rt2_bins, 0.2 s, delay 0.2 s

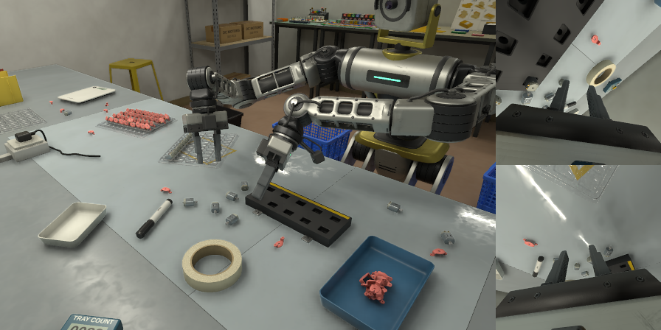R 533 -275 70, 21 29 -93, -92 39 -8, 40. L 581 -57 76, 68 1 -73, 64 47 60, 34. Base. Camera 1046 352 486, -64 -60 -48, -68 73 -2

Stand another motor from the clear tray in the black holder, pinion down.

0 110 92 128 125 135 105 163 136 117 125 79 139 185 176 128 128 128
